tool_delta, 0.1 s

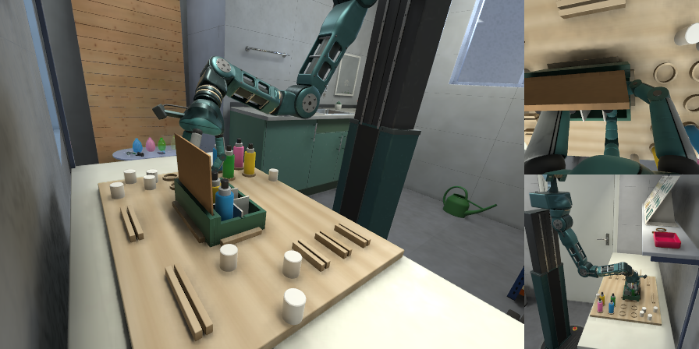R -134 203 519, -10 98 -19, 1 19 98, 28, tips 0 -22 151, 19 11 151, -20 12 151. Base. Camera 1158, 3 35 94, 100 -8 0

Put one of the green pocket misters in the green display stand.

R500500501500500500487t500499500i501500500m499500500
